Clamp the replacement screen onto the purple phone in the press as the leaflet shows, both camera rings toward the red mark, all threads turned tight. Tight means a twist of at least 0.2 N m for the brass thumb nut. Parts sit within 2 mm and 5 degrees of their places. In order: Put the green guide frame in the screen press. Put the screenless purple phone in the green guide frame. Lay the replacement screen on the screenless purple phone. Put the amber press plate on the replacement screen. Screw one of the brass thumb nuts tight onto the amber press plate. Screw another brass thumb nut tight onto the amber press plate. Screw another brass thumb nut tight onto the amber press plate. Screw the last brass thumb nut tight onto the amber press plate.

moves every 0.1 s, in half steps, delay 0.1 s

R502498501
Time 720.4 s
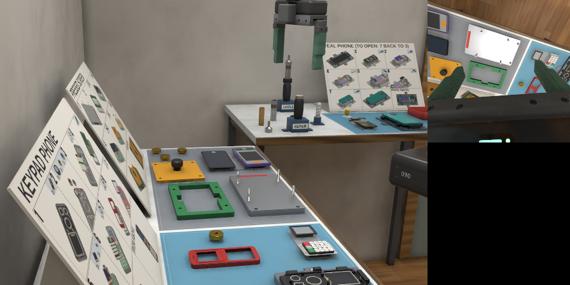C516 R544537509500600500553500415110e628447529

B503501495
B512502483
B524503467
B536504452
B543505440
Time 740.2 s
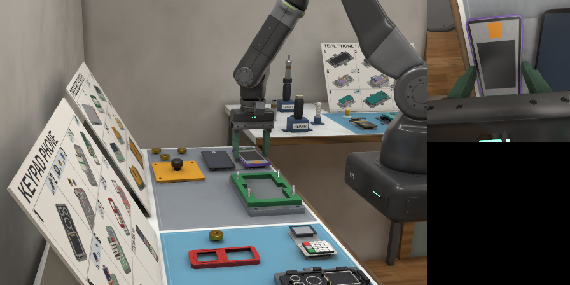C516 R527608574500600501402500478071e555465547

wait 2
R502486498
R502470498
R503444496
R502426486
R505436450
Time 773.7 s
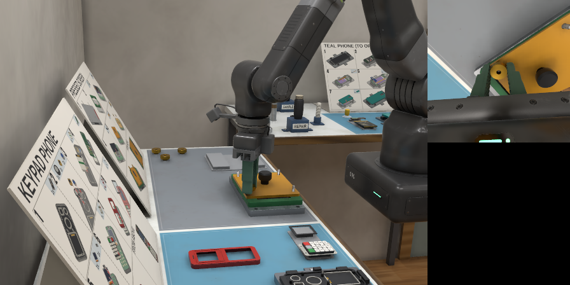C516 R520602495500600500554500584025e564461499

R502502500500620500500
R502502500498618500500
R500502500498618500500
R500502500500620500500
R500502500500620500500
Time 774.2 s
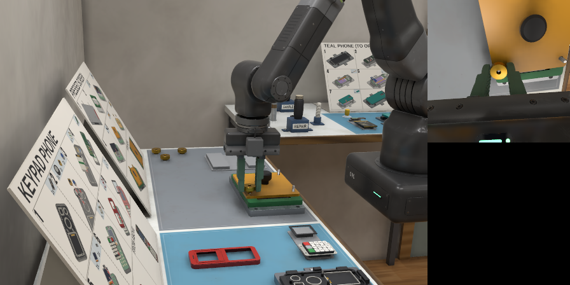C516 R520602495500600500599500488025e564461498

R500502500498618500500
R500502500498618500500
R500502500500620500500
R500502500500620500500
R500502500498620500500
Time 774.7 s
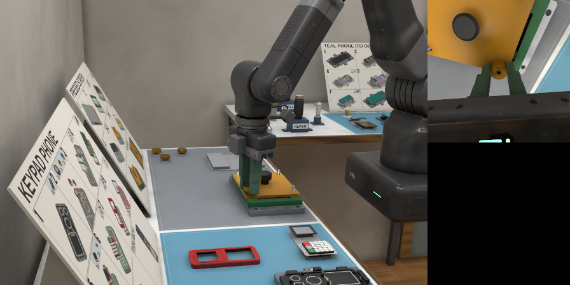C516 R520602495500600500532500405025e564461498

R500502500498618500500
R500500500500618500500
R500500500500620500500
R500500500500620500500
R500500500500618500500
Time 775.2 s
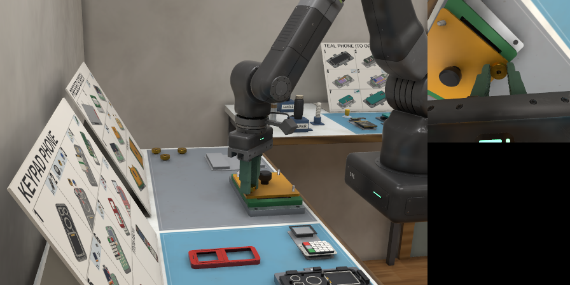C516 R520602495500600500428501430025e563461498

R500500500500618502500
R502500500500618502500
R502500500498618500500
R502500500498618500500
R502500500500618500500
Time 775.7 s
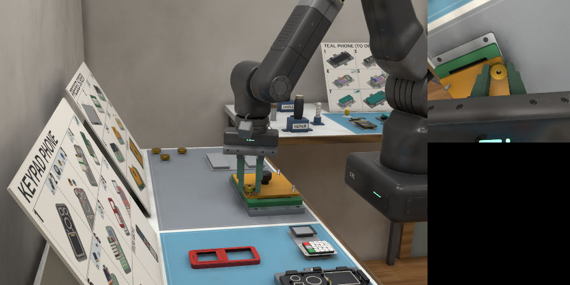C516 R520602495500600500406500534025e563461499

R502500500500610500500
R502500500500568500500
R502500500500524500500
hold
hold
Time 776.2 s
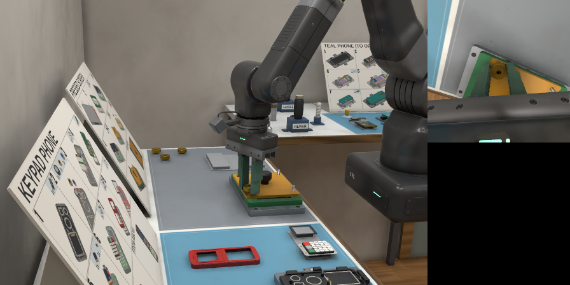C516 R520602495500600500436500577025e563461498

R502500500500500500510
R502500500500500500508
hold
hold
R500500502500492500500
R500498502500450500500
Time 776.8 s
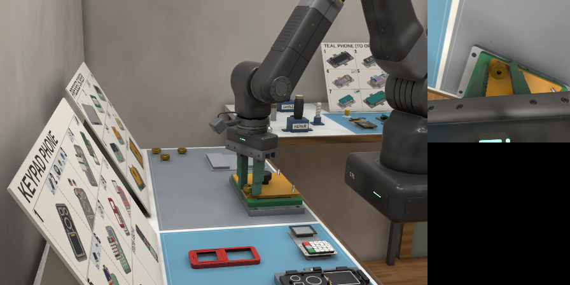C516 R520602495500600500435500576033e563461498

R502496500500406500500
R502496500500386502500
R502498500500382502500
R502498502500382500500
R502498502500382500500
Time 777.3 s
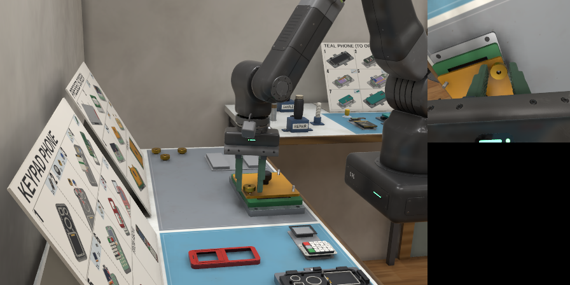C516 R520602495500600500401500484033e564461499

R502500500500382500500
R502500500500382500500
R500498500500382500500
R500498502500382500500
R502500502500382500500
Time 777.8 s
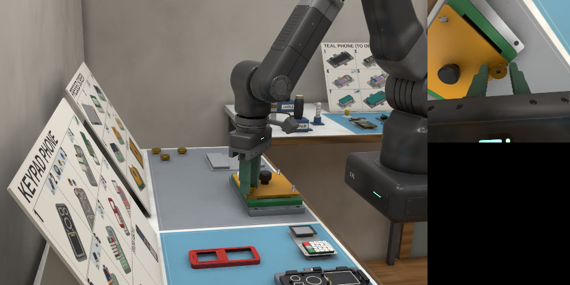C516 R520602495500600500471500404033e564461499

R502500500500382500500
R502498500500382500500
R502498500500382502500
R502498502500382502500
R502500502502382500500
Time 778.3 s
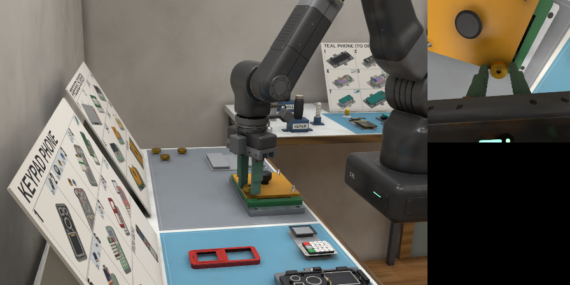C516 R520602495500600500574500433033e564461499

R502500500502382500500
R502498500500382500500
R502498500500382500500
R502498500500382500500
R502500500500382500500
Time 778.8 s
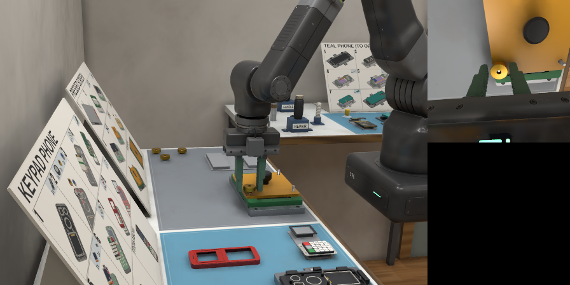C516 R520602495500600500593500538033e564461498

R502500502500382502500
R502498502500382502500
R502498500500382500500
R500498500500382500500
R500500500500390500484
